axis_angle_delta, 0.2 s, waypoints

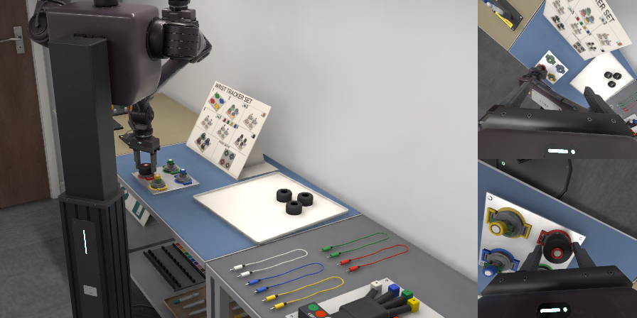R 352 69 44, 0 0 -100, 18 98 0, 62. L 440 -48 501, 0 0 -100, 0 -100 0, 110. Base. Camera -1547 -992 971, 87 32 -38, 34 -94 0

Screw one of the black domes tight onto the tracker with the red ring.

right position: 0.0 0.0 0.1; rotation: -0.04 0.09 1.00 0.8; gripper: 2.2
left position: 0.0 0.0 0.0
base: 0.0 0.0 0.0
